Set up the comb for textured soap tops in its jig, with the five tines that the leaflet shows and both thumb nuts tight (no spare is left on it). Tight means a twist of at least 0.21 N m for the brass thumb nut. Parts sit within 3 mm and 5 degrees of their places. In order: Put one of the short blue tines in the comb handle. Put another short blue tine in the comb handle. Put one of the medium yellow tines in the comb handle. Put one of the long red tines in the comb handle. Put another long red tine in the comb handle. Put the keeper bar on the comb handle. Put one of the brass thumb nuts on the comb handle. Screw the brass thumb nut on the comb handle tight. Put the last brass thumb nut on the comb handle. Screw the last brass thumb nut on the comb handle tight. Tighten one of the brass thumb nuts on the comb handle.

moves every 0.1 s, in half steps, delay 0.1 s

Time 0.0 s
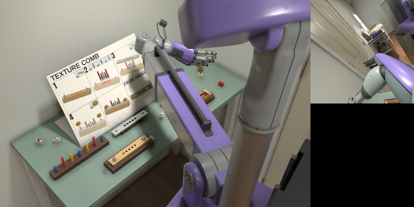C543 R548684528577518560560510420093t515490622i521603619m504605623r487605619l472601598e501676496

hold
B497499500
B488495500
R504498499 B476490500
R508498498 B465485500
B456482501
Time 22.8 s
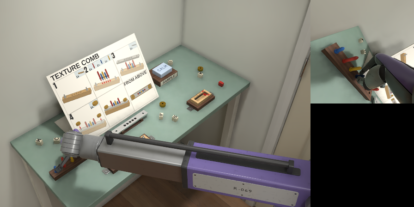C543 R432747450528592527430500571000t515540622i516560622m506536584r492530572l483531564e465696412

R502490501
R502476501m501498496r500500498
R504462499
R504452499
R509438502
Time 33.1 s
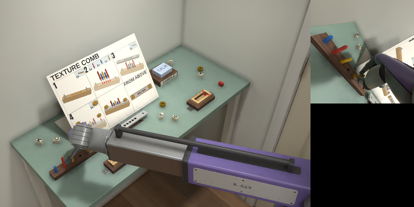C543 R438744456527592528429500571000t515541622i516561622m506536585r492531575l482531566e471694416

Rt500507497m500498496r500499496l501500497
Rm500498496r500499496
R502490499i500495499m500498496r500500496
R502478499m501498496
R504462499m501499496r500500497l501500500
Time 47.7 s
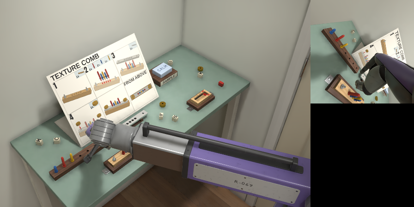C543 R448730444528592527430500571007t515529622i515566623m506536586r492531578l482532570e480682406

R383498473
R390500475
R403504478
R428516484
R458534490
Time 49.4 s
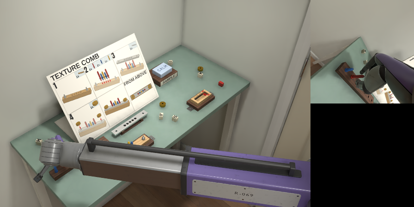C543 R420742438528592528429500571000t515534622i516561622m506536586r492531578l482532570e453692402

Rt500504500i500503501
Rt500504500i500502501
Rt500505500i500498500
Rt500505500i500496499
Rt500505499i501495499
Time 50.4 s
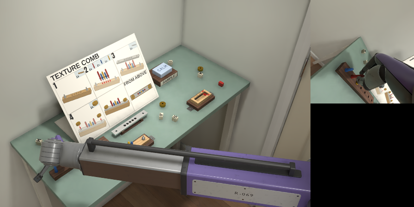C543 R420742438528592528429500571000t516540622i516560622m506536585r492531575l482531567e453692402

Rm501498496r500499496l501500497
Rm501498496r500499496l501500497
Rt500507497m500498496r500499496
Rm500498496
R502488499m500498496r500500497l501500499
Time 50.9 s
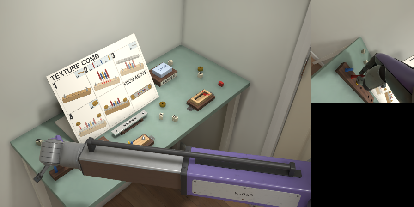C543 R420742438528592528429500571000t516540622i516560622m506535583r492529571l483531563e453692402

R502474499i500495499m500498496
R504458499m500499496r500500497
R504444501m500499496
R505428503i501495499m501499496
R509414504t500507498m501499496r500500497
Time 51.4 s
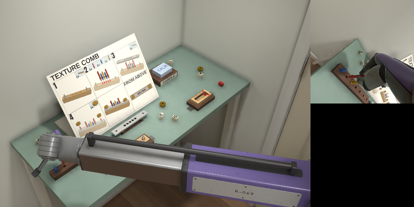C543 R420729438528592527429500571000t516540622i516560622m507534579r492529569l483531561e454683402

R530418511m500499496l501500500
R564440523m500499496
R593468533
R609484538
R614494540
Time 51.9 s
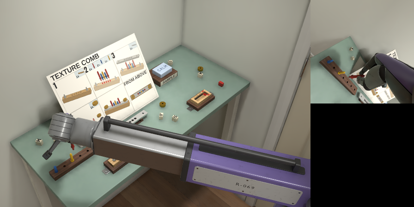C543 R436719443527592527429500571000t515540622i516560622m507533575r492529568l483531560e469673406

R616498542
R616498542
R618498541
R616498542
R614498542
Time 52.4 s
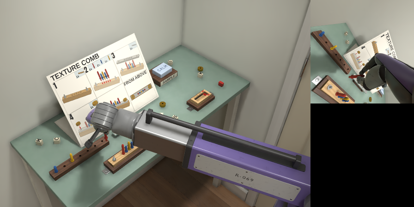C543 R464719454527592528429500571000t515540622i516560622m507533575r492529568l483531560e496673413

R603504537
R584516530
R561536521
R534552512
R514558505
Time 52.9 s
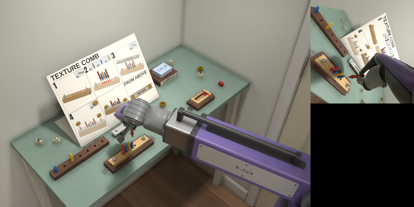C543 R482727460527592527429500571000t515540622i516560622m507533575r492529568l483531560e513678418

R504554501
R502540499
R502520499
hold
hold
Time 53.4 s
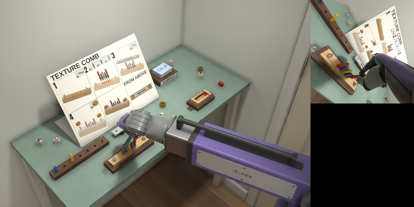C543 R482734460528592528429500571000t515540622i516560622m507533575r492529568l483531560e513685418

R502502501
R501506504
R501508504
R501506502
R502508501
R502508501
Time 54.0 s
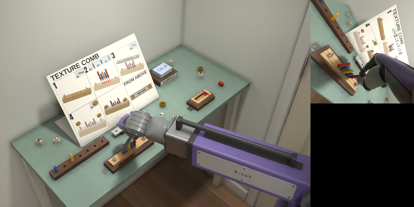C543 R482736461528592528429500571000t515540622i516560622m507533575r492529568l483531560e513687418

R502506501
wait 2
Rt501507498l501500500
hold
R502502499
R502506499
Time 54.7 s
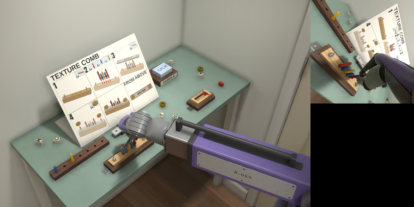C543 R482737461528592528429500571000t516540622i516560622m507533575r492529568l483531560e513688418

R502510499
R502512501
R502510501
hold
hold
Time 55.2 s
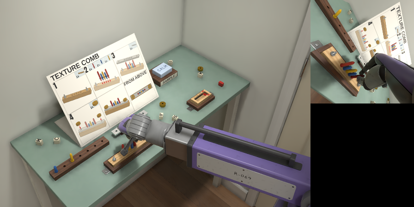C543 R482739461528592528429500571000t516540622i516560622m507533575r492529568l483531560e513690418

Rt501506498i500496499
Rt500502500i500499500r500500499l500500501
Rt500499500i500501500m500500501r500500501l500500501
Rm500501500r499500500l501500500
Rt500499499i500501500m500500499r500500499l501500500
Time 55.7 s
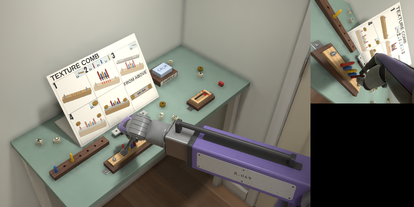C543 R482739461528592528429500571000t515539623i516561622m507533576r492529568l483531560e513690418

Ri500501500m500500499r500500499
Rt500497500i500503501
R502498499t500492500i499506501m500500504r500500503l500500502
Rt500491500i499506501m500501507r499502505
Ri499503500m500502508r499502505l499501508
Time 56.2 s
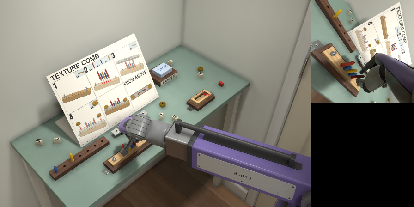C543 R482739461528592528429500571005t515531622i515567623m507534580r492530572l483530562e513690418

Ri499500500m500501503r499501506
Ri500499500m500501503
R502494501m500501503r500500502
R502476501m500501504r500501502l500501502
R502456499l500501502
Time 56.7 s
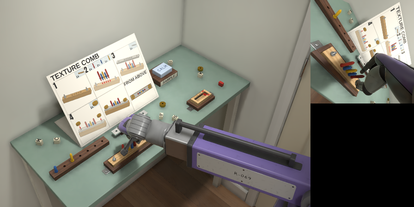C543 R482738461528592528429500571007t515529622i515566623m507536585r492531577l482531568e513688418

R502448499l500501502
R502450499
R502468501l500500501
hold
hold
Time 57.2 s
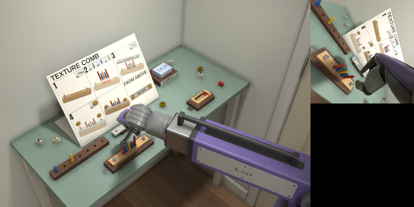C543 R482729461528592527429500571007t515529622i515566623m507536586r491532578l482532570e513681418

hold
Rt500499500i500502500m500501501
Rt499491502i501511501m499506512
Rt499477502i503524499m498525529
Rt500471501i506529498m499547534
Rt501474498i507524496m501553522
Rt501482498i505515497m502538508
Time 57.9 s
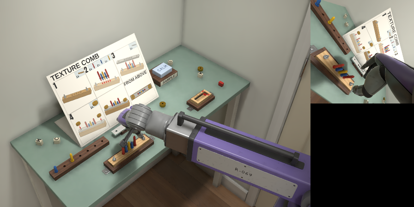C543 R482729461528592528429500571063t514504624i520593622m505571621r491532578l482532570e513681418

Rt500490498i503507498m501525500
hold
hold
R499496521495500505500t500503500i500497501m500495500
R495496545490500511500t500507500i500493502m500490500
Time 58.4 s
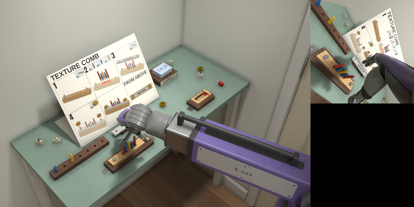C543 R482729461527592527429500571093t515490622i524604619m506605623r491532578l482532570e513681419

R490498573484500519500t500510500i500491503m500489500
R489500592479500522500t500510500i500491503m500490500
R488500602476500525500t500510500i500492502m500490500
R488500604474500527500t500511500i500491501m500489500
R489508594478502526500t500510500i500491501m500489500
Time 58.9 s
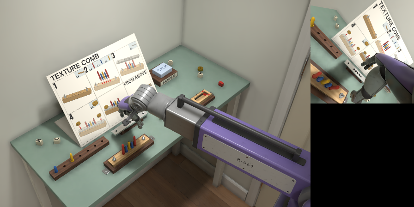C543 R478729480512599512429501571069t515505622i524590623m506588623r491532578l482532570e515679445

R492520579481502522500t500508500i500490500m500495500
R495540551487500514500t500506500i500490500m500495500
R499554527t500506500i500498500m500496500
R501554510t500505500i500498500
R501544502t500498500i500497500m500498500r500500499
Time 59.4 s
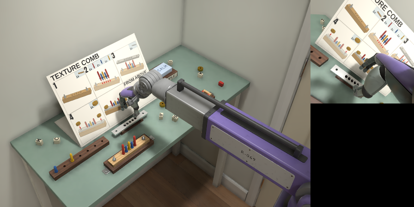C543 R476738494500600499429501571046t515517622i524579623m506577623r491532578l482532570e516688459

R502524499t500501499i500494499m500496499r500499496l501500497
Rt500499500i500499500m500500499r500500499l501500500
Ri500501500
Rt500501500m500502500
Rt500502500r500500501
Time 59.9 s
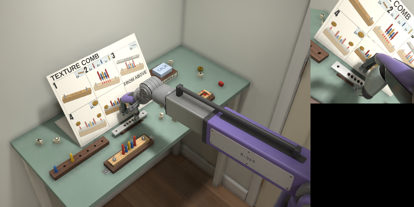C543 R476743494500600500430500571044t515517622i524576623m506576622r492532578l482532570e516690459

R502506499
R501524498
R501536498
R500538500
R502528499
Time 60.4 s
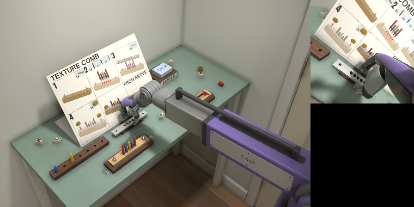C543 R476749493500600500430500571042t515519622i524576623m506576622r492532578l482532570e516696459

R502514499
hold
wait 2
Rt500503500i500497500m500497500
Rt500505500i500495500m500496500
Rt500505500i500495500m500496500
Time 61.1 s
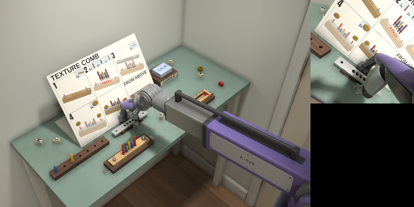C543 R476751493500600500430500571037t515521622i524573623m506574622r492532578l482532570e516697459

Rt500504500i500495500m500496500
Rt500504500i500495500m500496501
Rt500504500i500495500m500496501
Rt500505500i500495500m500495500
Rt500505500i500494500m500494500
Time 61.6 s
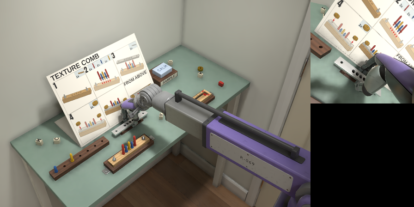C543 R476751493500600500430500571025t515527622i524566623m506567623r492532578l482532570e516697459

Rt499500500i500499500m500494500
Rt500506498i499496499m500498499r500500499
Rt501516495i499492499m500494497r500499496l501500498
Rt503525491i498488497m500490495l501499496
R502490499t503525490i498487497m499489495r500499496l502499496
R502478499t503525490i498486496m499488495r500499496l502499496
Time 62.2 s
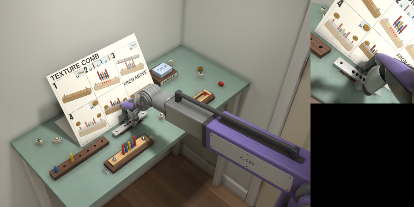C543 R476751493500600500430500571021t515529622i524564623m507565623r492531575l483531567e516697459

R502462499r500499496l501500496
R502446501r500499496l501499496
R502432499r500499496l501499496
R501420496r500499496
R501426473r500499496l500500498
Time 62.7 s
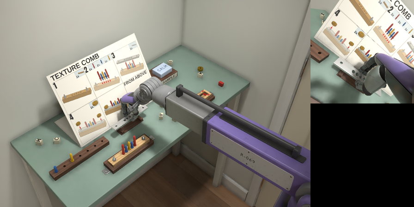C543 R476739493500600500430500571020t515529622i524564623m506565623r492529570l484530560e516686459

R504450437r500499496
R506474405
R505490385r500500496l500501499
R506496381500500500500
R507498384
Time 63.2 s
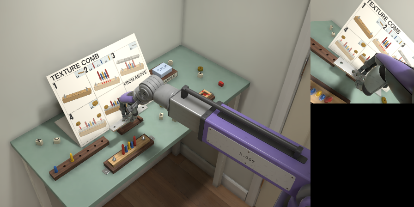C543 R477730474500600500430500571020t515529622i524564623m506565623r492528566l483530558e519680439

R506502403
R505510433
R503512462
R502508485
hold
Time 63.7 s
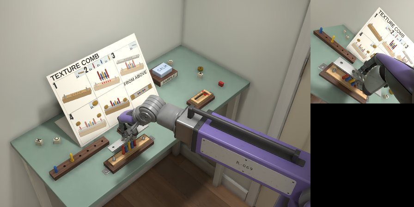C543 R478732456500600501430500571020t515529622i524564623m506565623r492528565l483531557e521682425

hold
hold
R500508500500502500500
R500518500500504500500
R500528500
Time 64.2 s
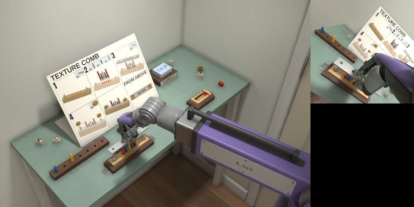C543 R477734456500600500431500572020t515529622i524564623m506565623r492528565l483531557e521684425

R501530502
R502530501
R502526499
R502516499
hold
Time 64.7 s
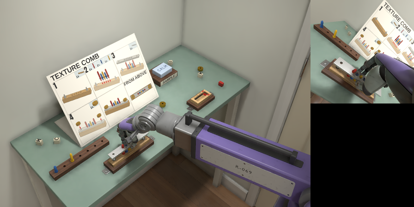C543 R477741456500600500431500572020t515529622i524564623m506565623r492528565l483531557e520689425

hold
hold
R502502501499500502500
R504508501
R504512501499500502500
R502514499
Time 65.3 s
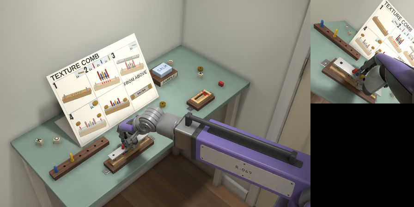C543 R477743457499600499431500572020t515529622i524564623m506565623r492528565l483531557e521691426

R502516499
R502514499
R502508501
hold
hold
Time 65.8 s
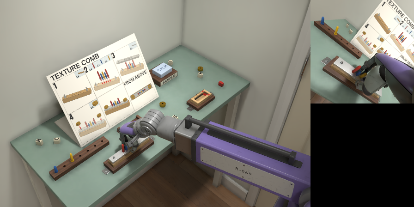C543 R477746456499600499431500572020t515529622i524564623m506565623r492528565l483531557e521693426

hold
Rt502513496i499493499m500494498l501500500
Rt500501500i500501500m500501500r500500499l500500499
Rt500499500r500500499l500500501
Ri500501500r500500501l500500501
Rt500500499m500501500r500500501
